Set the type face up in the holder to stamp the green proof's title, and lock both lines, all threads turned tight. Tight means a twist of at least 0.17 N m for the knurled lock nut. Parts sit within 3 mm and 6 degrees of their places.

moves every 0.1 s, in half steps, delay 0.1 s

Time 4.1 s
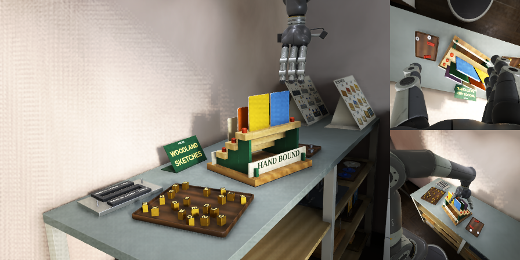C512 R593522556500600500458500409152t500408676i530590678m500590678r470590678e654413489

hold
B500500502
B500500509
B500500518
B500500527
R499500497 B500500536
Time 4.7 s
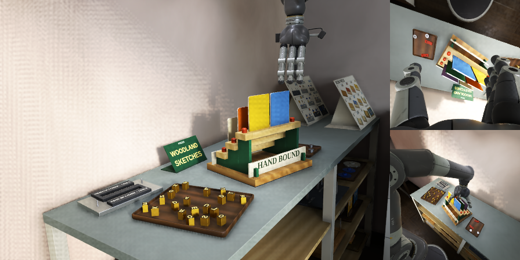C512 R589522552500600500461500408152t500408676i530590678m500590678r470590678e653413488

B500500543
R498500499 B500500550
R498500499 B500500557
B500500563
B500500568
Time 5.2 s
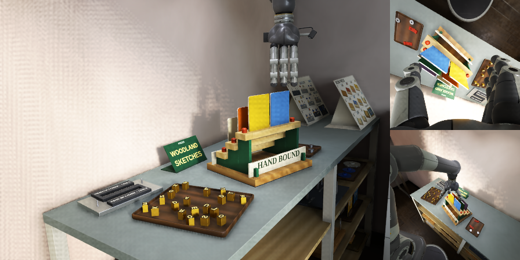C512 R572522528500600500482500402152t500408676i530590678m500590678r470590678e649413478

B500500572
B500500576
B500500578
R501500498 B500500579
B500500580
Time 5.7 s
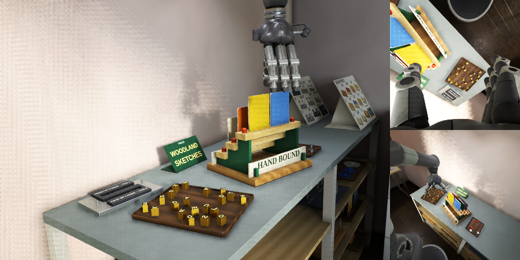C512 R559522490500600500511500401152t500408676i530590678m500590678r470590678e646413465

B500500580
R500498500 B500500578
B500500575
B500500572
B500500568
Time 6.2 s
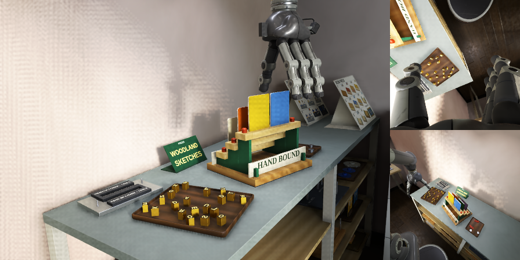C512 R557521453500600500537500407152t500408676i530590678m500590678r470590678e647413454

B500500563
B500500556
R499500502 B500500549
B500500542
B500500535
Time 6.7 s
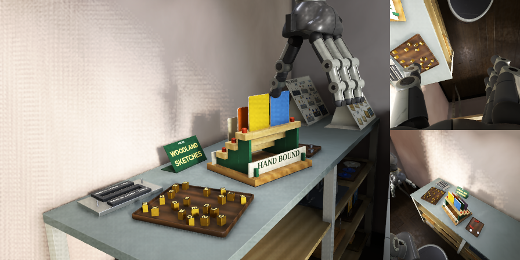C512 R562521423500600500557500418152t500408676i530590678m500590678r470590678e650413443

R501500503 B500500527
B500500518
R498500503 B500500508
B503500502
B513500500
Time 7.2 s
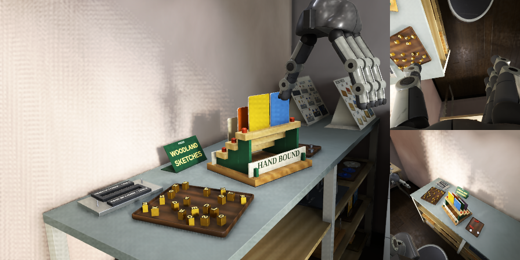C512 R565521414500600500563500422152t500408676i530590678m500590678r470590678e652413440

B525500499
B537500499
B547500500
B554500500
B559500500
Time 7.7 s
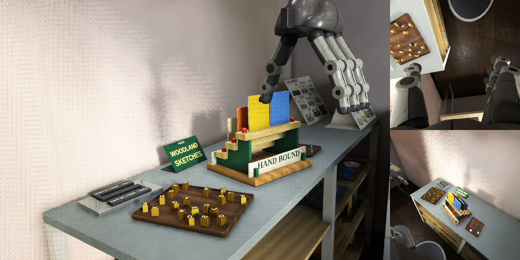C512 R548521401500600500563500422152t500408676i530590678m500590678r470590678e635413426

B562500500
B562500500
B560500500
B555500501
B547500501
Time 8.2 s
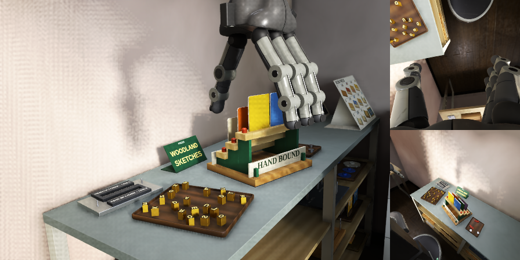C512 R524522381500600500563500422152t500408676i530590678m500590678r470590678e614413409

B537500500
B526500500
R505498503 B514500500
B504500498
B500500491
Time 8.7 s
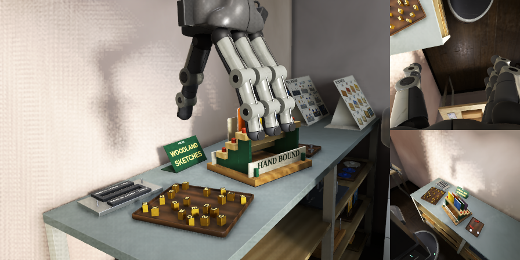C512 R513522372500600500563500422152t500408676i530590678m500590678r470590678e600413397

B501500481
B504500470
R497502501 B506500461
R498500503 B506500452
B507500445
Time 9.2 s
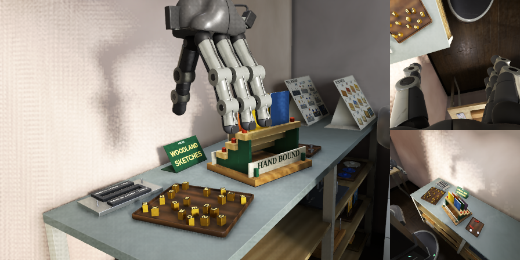C512 R507522384500600500554500416152t500408676i530590678m500590678r470590678e597413400

B508500438
B509500432
B509499428
B509499425
B510499423
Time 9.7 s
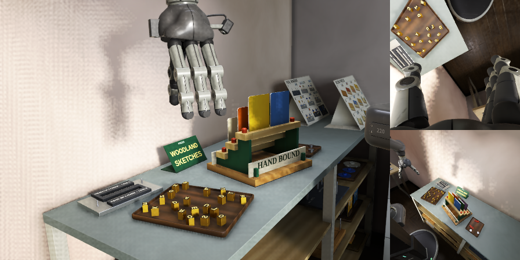C512 R498522421500600500529500404152t500408676i530590678m500590678r470590678e588413411

B510499422
B510499422
B510499423
B510499427
B509499432
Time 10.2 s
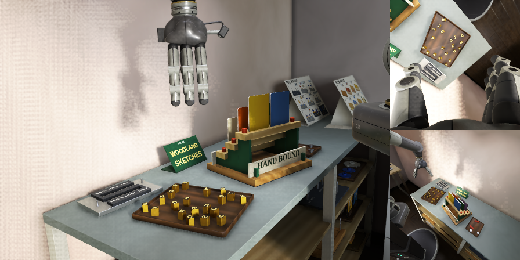C512 R499522460500600500499500400152t500408676i530590678m500590678r470590678e582413424

R500500500 B508499438
B507499444
B506499451
B505500459
R499500497 B504500469
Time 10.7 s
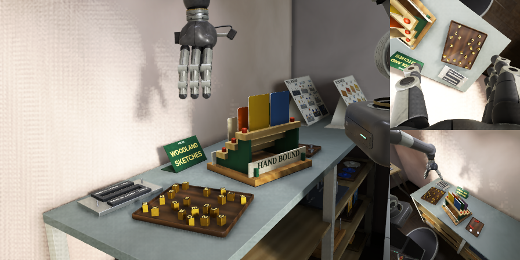C512 R507522485500600500480500402152t500408676i530590678m500590678r470590678e581413433

B503500478
B501500488
R499500497
hold
hold
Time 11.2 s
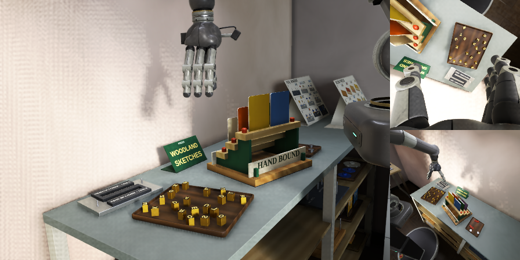C512 R509522491500600500474500403152t500408676i530590678m500590678r470590678e581413436

hold
hold
hold
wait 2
R493506500500506500500
R483514501500516500500
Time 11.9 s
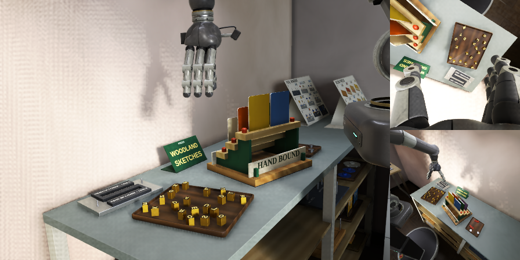C512 R509522491500600500474500403152t500408676i530590678m500590678r470590678e581413436

R459530504500534500500
R433548507500554500500
R416564507500570500500
R406572505500580500500
R403574506502582501500
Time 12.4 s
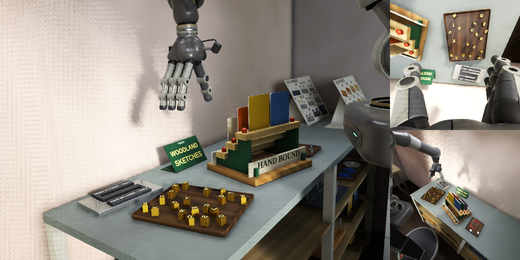C512 R493534492501600499432500427152t500408676i530590678m500590678r470590678e561423440

R402576507502582501500
R401576509501584503500
R399576508502584504500
R400574506503584502500e412596492
R403574506501584503500e418606494
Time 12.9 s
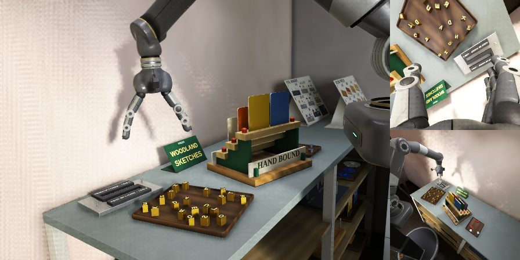C512 R469553494501600500400501490152t500408676i530590678m500590678r470590678e540441442

R405580507501580503500e427614502
R409584507502574504500
R426584507502562504500
R446578503501546503500
R469566504501526503500
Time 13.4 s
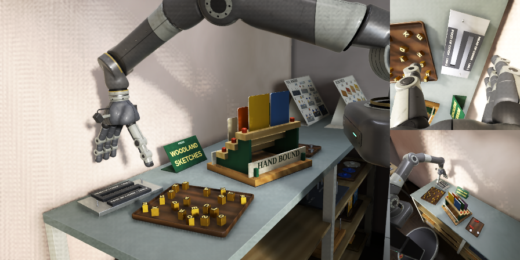C512 R444575496502600500419501559152t500408676i530590678m500590678r470590678e520473443

R486552503501510503500
R496536502
R500526500
R500516500
R500508500
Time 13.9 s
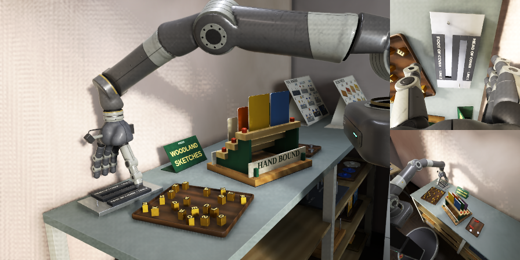C512 R440588496501600500427501568152t500408676i530590678m500590678r470590678e517485446

R500502500
hold
hold
R497504498
R495512497
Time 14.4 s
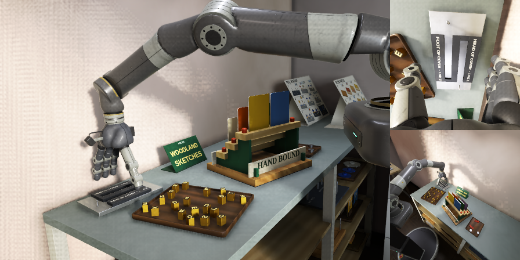C512 R440590496500600500427500568152t500408676i530590678m500590678r470590678e517486446

R497524498
R500534500t500504500i500496500m500496500r500496500
R500538500t500505500i500495500m500495500r500495500
R500534500
R500524500t500504500i500496500m500496500r500496500
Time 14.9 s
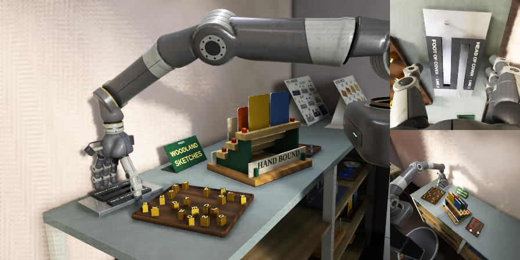C512 R439597495501600500427500568150t500412676i530586678m500586678r470586678e517491447

R500514500t500503500i500496500m500496500r500496500
Rt500503500i500496500m500496500r500496500
Rt500503499i500496499m500496499r500496499
Rt500503499i500496499m500496499r500496499
Rt500503500i500496500m500496500r500496500
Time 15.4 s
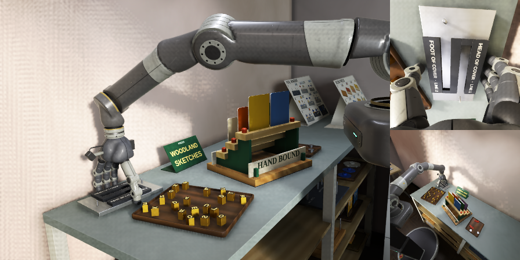C512 R439600495500600500427500568137t500418676i530578678m500578678r470578678e516493447

Rt500503500i500495500m500495500r500495500
Rt500504500i500494500m500494500r500494500
Rt500504500
Rt500504500i500495500m500495500r500495500
Rt500503500i500494500m500499500r500499500
Rt500504499i500499500
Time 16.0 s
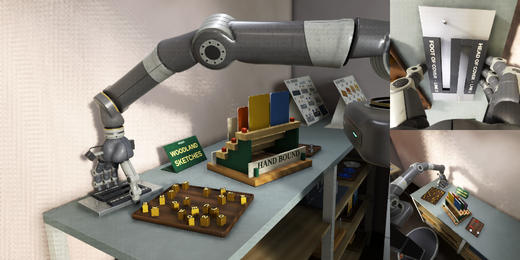C512 R439600495500600500427500568126t500422676i530572678m500572678r470572678e516493447

Rt500500499i500499500m500499500r500499500
Rt500512502i500492501m500491501r500491501
Rt500525503i500484502m500484502r500484502
Rt500535502i500480502m500480502r500480502
R501498498
R501486498t500536500i500480501m500480501r500480501
